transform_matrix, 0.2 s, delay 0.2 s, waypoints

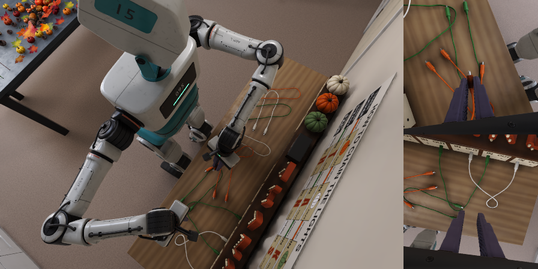R 368 -371 232, 6 0 -100, 0 -100 0, 26. L 355 -111 111, -6 -25 -97, -96 27 -1, 12. Base. Camera 482 -269 1123, -24 23 -94, 84 53 -9
right matrix: 0.998 -0.002 0.064 0.368 -0.002 -1.000 0.002 -0.371 0.064 -0.002 -0.998 0.232; gripper: 0.026
left matrix: -0.265 -0.962 -0.061 0.355 -0.928 0.272 -0.253 -0.111 0.260 -0.010 -0.966 0.111; gripper: 0.012
base: 0.000 0.000 0.000

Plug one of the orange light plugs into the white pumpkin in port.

right matrix: 0.998 -0.002 0.064 0.368 -0.002 -1.000 0.001 -0.371 0.064 -0.001 -0.998 0.232
left matrix: -0.121 -0.992 -0.028 0.366 -0.959 0.124 -0.255 -0.056 0.257 -0.004 -0.966 0.217; gripper: 0.000
base: 0.000 0.000 0.001
